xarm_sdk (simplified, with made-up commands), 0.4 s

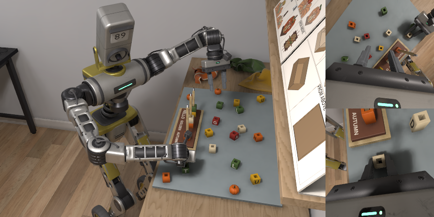R 439 45 33, -39 51 -77, 80 60 0, 29. L 409 275 276, 34 -16 -93, -43 -90 0, 47. Base. Camera 1155 -653 1027, -62 51 -59, 66 75 -4
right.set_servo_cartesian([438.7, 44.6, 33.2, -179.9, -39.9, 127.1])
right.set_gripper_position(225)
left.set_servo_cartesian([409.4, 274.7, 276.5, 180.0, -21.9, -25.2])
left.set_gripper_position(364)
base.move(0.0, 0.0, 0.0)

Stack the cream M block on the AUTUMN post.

right.set_servo_cartesian([432.9, 50.5, 76.2, -179.8, -39.9, 121.3])
right.set_gripper_position(0)
